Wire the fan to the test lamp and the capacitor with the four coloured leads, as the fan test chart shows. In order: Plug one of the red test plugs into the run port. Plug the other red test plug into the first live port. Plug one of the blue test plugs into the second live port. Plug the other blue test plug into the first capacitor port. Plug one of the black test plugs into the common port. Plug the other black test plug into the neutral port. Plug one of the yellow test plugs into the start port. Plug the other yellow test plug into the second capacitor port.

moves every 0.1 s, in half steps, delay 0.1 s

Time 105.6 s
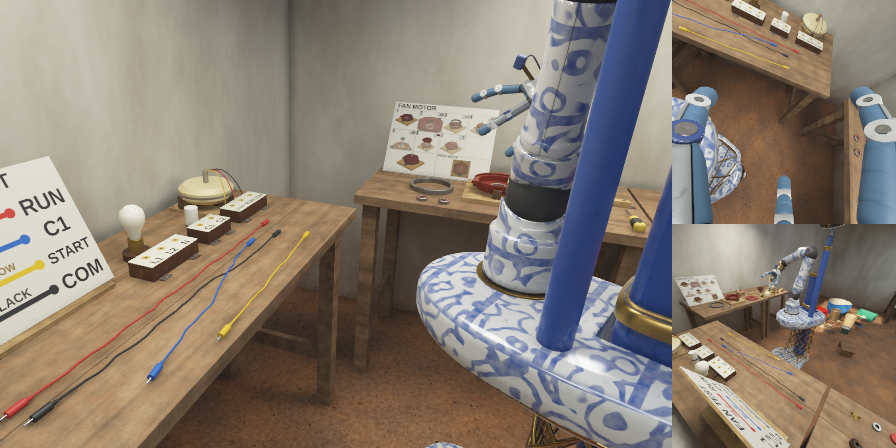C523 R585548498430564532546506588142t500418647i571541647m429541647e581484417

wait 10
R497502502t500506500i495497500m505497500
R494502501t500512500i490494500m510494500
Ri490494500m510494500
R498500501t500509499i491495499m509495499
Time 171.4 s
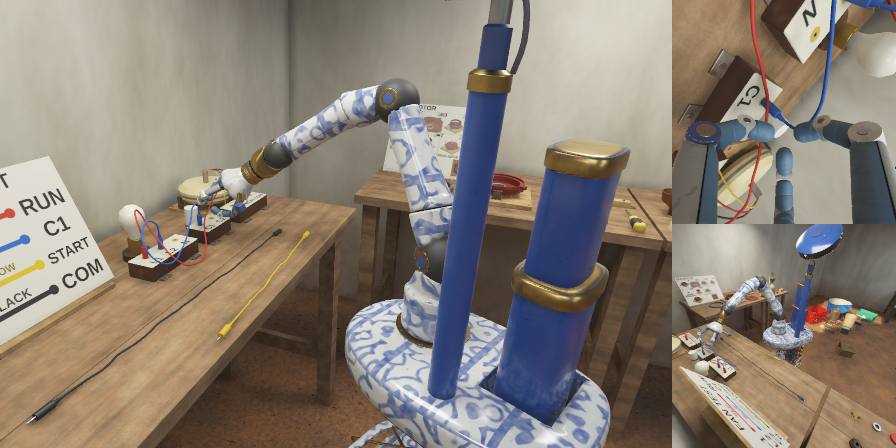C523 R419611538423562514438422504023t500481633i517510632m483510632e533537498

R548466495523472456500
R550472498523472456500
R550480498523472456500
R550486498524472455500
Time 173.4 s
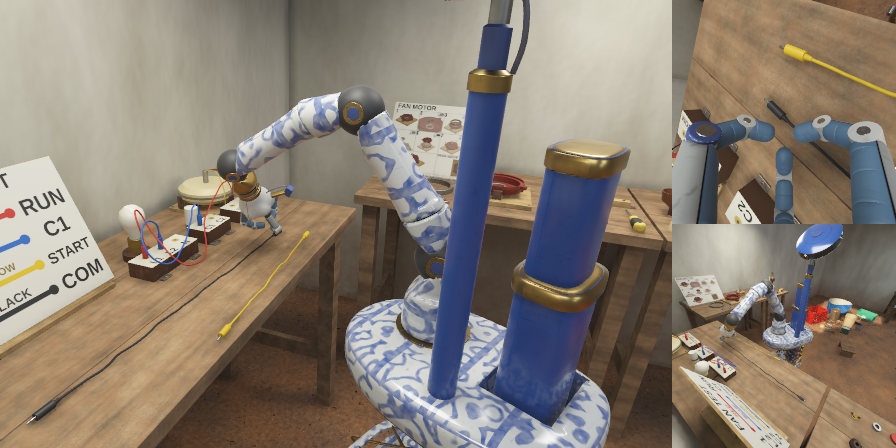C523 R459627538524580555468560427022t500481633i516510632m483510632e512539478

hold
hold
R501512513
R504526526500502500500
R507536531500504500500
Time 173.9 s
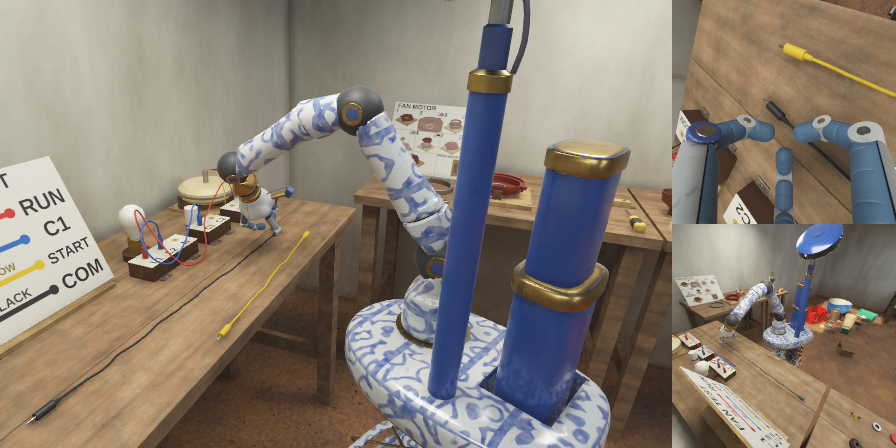C523 R459628539524580555468560427022t500481633i516510632m483510632e511540479

R510538529500504500500
R508530521
R505518509
R501508502501500502500
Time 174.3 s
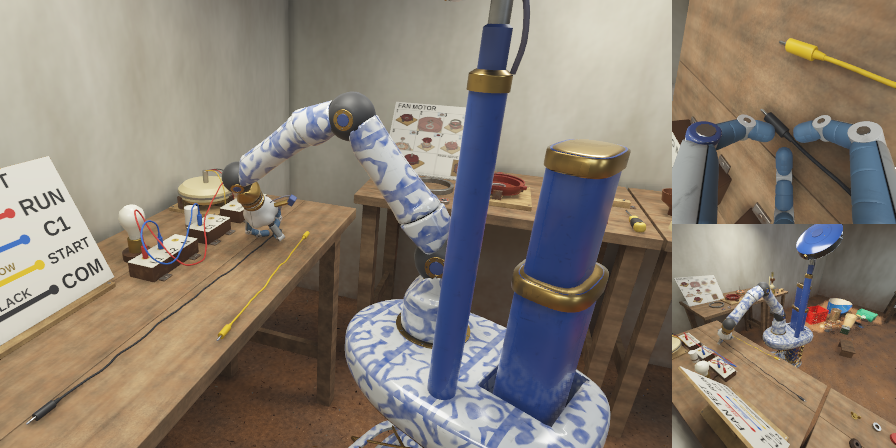C523 R461635545526580554467560427022t500481633i516510632m483510632e508543482

hold
hold
Rt500503500i498499501m502500501
Rt500505500i496498501m504499501
R503504501
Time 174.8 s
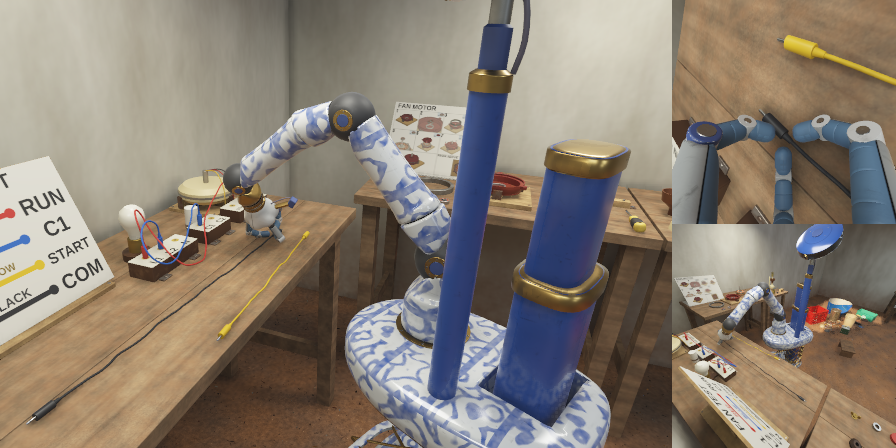C523 R461636545525580554466560428020t500482633i516509633m484508632e508543482

R503504501t500505500i495498500m505498500
Rt500505500i495498500m505498500
Ri495498500m505498500
R500504500t500499500i495498500m505498500
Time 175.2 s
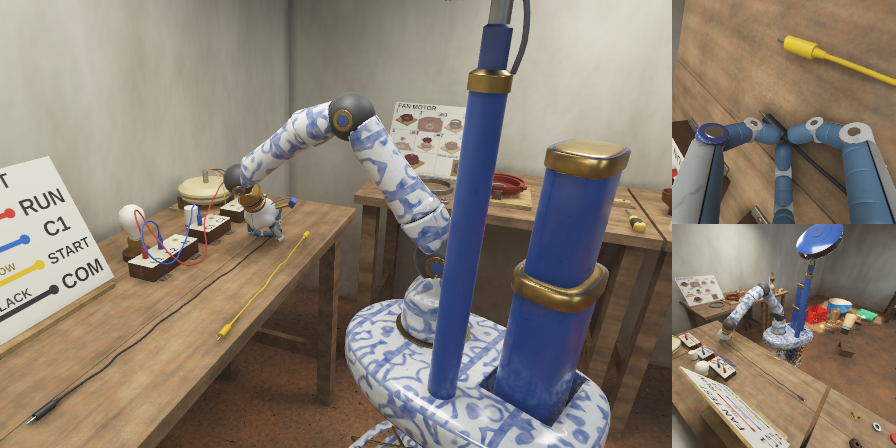C523 R461636545525580555466560428009t500488633i511506633m489506633e508543482

Ri495497500m505498500
Rt500502499i497499498m503499498
Rt500505498i495498496m504498496
hold
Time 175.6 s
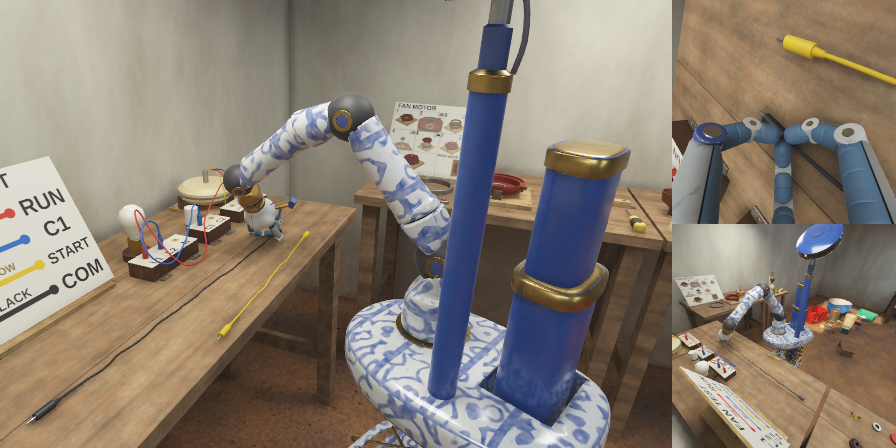C523 R461636545525580555466560428006t500486633i509504634m491504634e508543482

hold
R500506500i495498496m505497496
Ri494497495m506497495
hold
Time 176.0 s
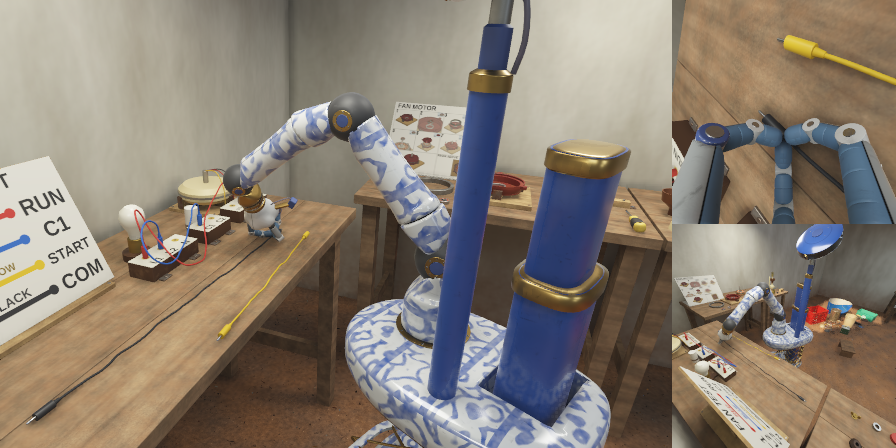C523 R461636545525580555466560428005t500489631i509504633m491505633e508543482

R502508499t500503499i492497494m507496494
Rt500504499i491496493m508496493
hold
Rt500505499i490496492m510496492
R501504502
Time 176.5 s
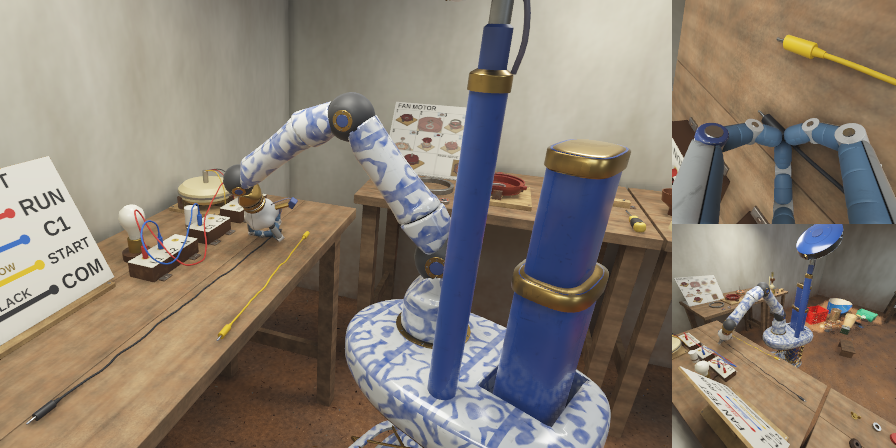C523 R461636545525580555466560428005t500489631i509504633m490504633e508543482

R501490502498502501500t500506499i489495491m511495491
R500474504496506505500t500506498i488494490m512494490
R501458509493512516500i487494489m513493489
R498450515489520525500t500506497i487494490m513494490
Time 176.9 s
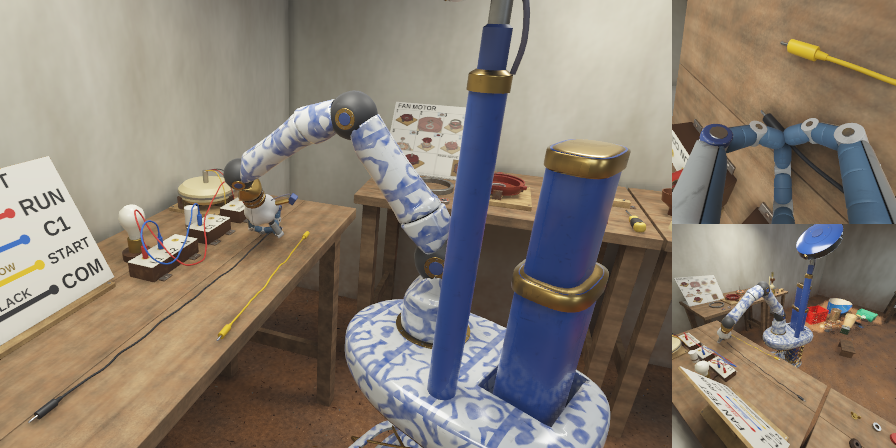C523 R461633546524582552462558428002t500493630i509503633m491504632e509542482

R496448521486524532500i486494489m514494489
R494448529487528536500
R493448539486530539500t500506497i485493489m514493489
R492452545483528538500
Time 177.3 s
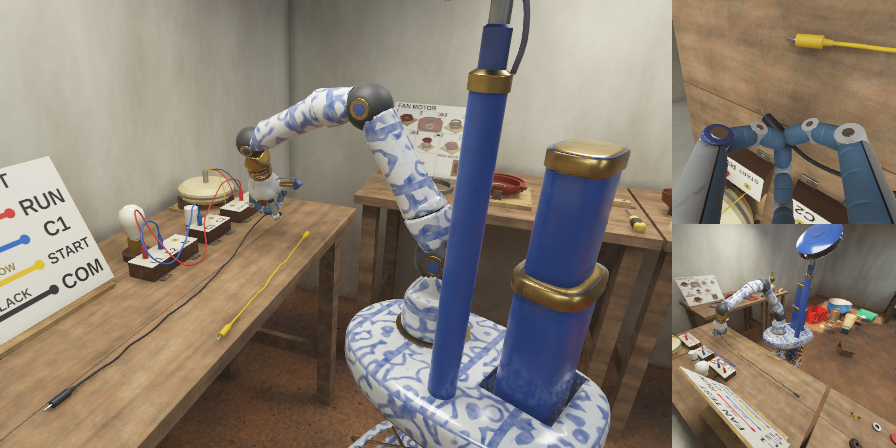C523 R460621551511591540436538433001t500493630i509503633m491504633e517538485

R490456550485528537500
R489460551485528537500
R486464555485528537500
R487468559486530539500
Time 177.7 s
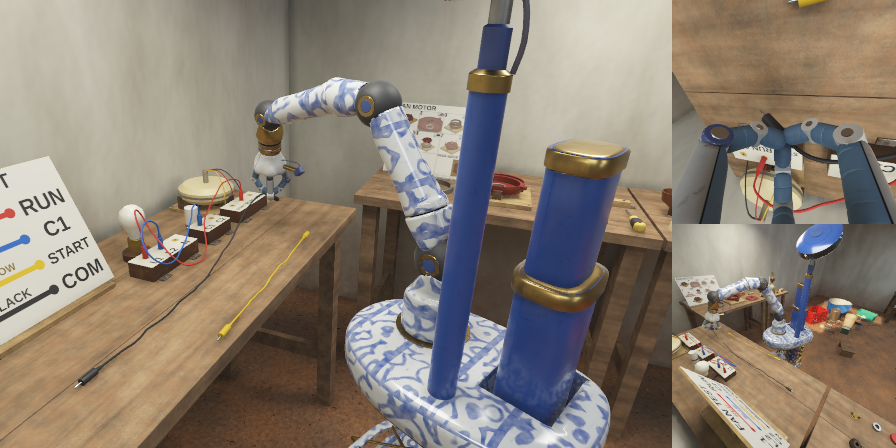C523 R457612561492595529416509447001t500493630i509503633m491504633e522538491

R485474560486530539500
R483478561486528539500
R480482561486528539500
R480486561486528539500
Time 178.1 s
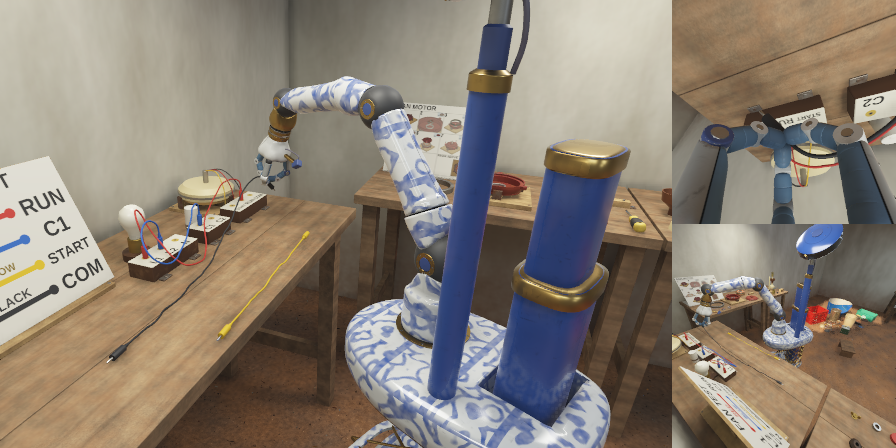C523 R452606575470593522408478468001t500493630i509503633m491504633e525541499

R479492559486528539500
R478498557486530539500t500507496i485493488m515493488
R476504554486530539500
R474508550484528540500
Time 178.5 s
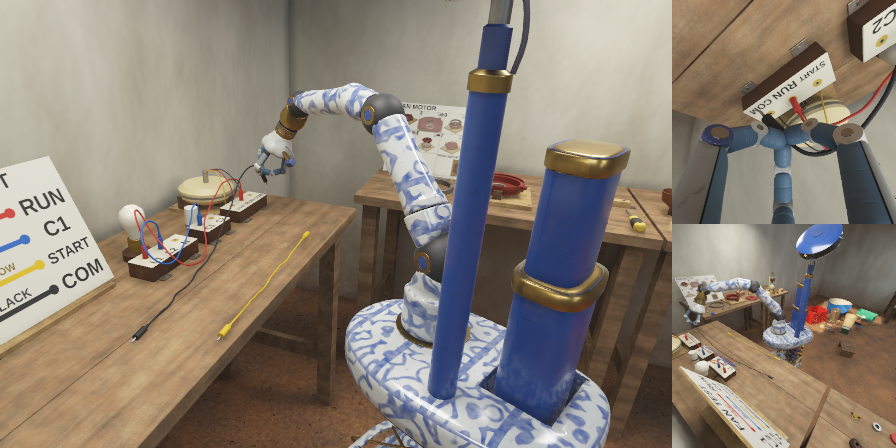C523 R447604588449584521414450492001t500493630i509503633m491504633e527546508

R474514546484528540500
R473520540485528537500
R472524531489524532500
R473528525492520526500
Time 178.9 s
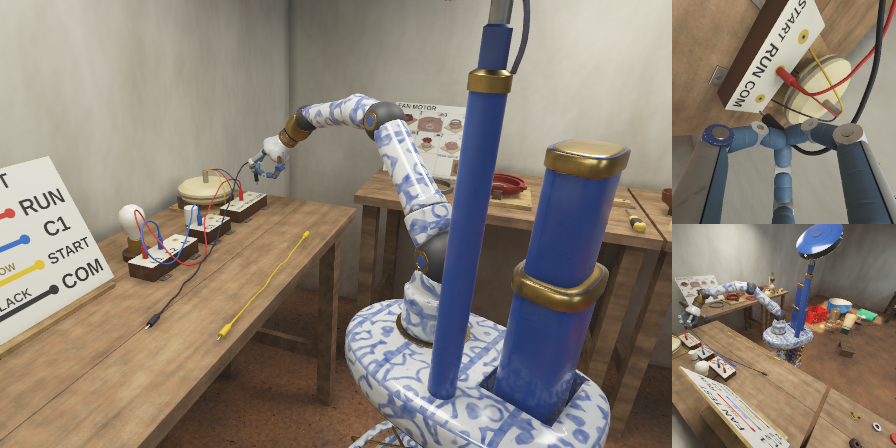C523 R441607598432570525432428516001t500494630i509503634m491504633e529552516

R476530519495512515500
R477526512
R485516506
R496506500
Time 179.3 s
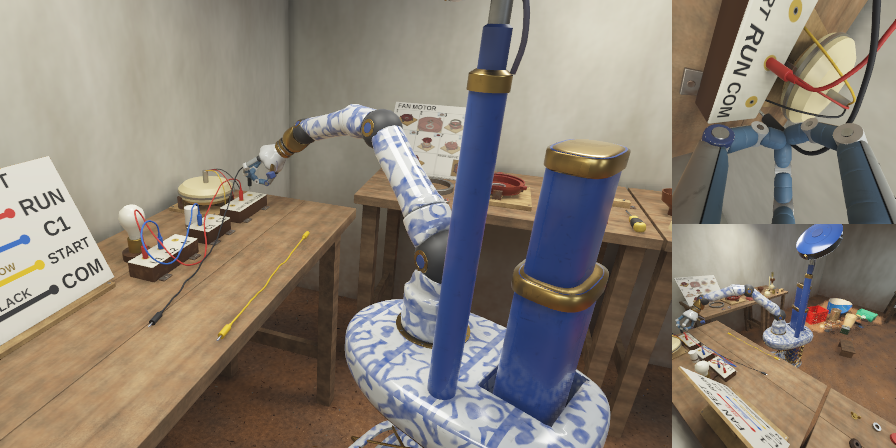C523 R436612602428564527440423523001t500494630i509503634m491504633e529557520

hold
hold
hold
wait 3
R504506495496500498500
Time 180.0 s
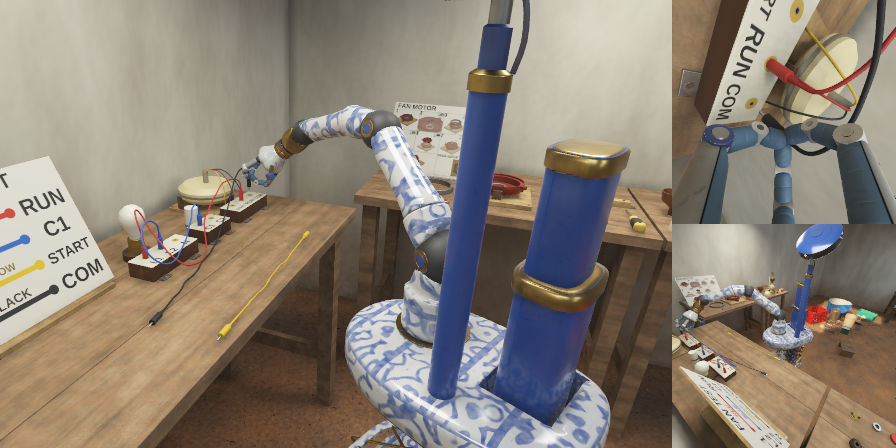C523 R435613602428564528440423523001t500494630i509503634m491504633e528557520

R509512492495500496500
R506512494
R500508500499500498500
R496508505
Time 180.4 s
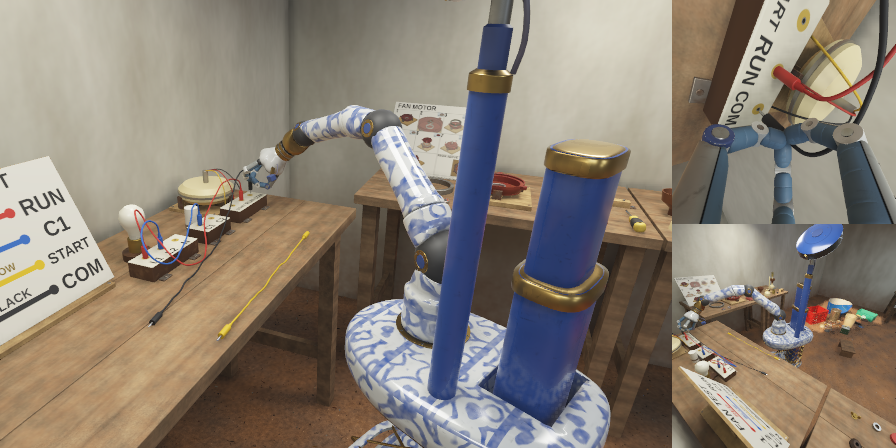C523 R437615601429566526439425525001t500494630i509503634m491504633e528557520

R495508508
R495506508
R496506505
R498506504
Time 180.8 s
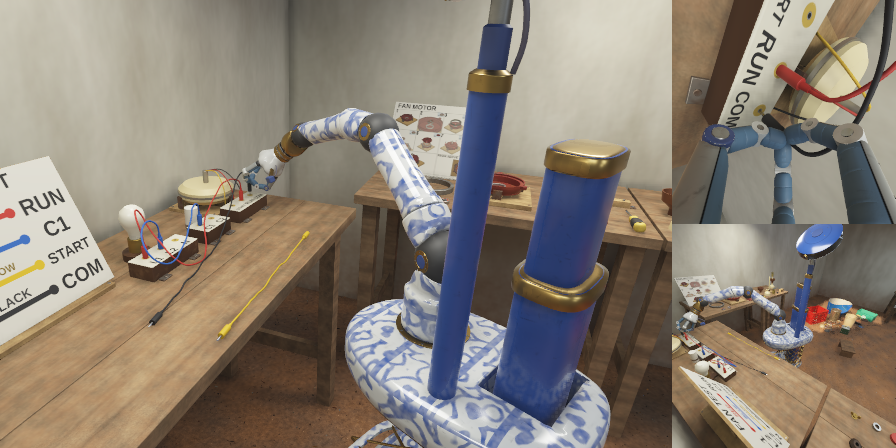C523 R436616602430566526439425525001t500494630i509503634m491504633e527559521

R498506501
R502508499
R502508499i484492487
Rm515492488
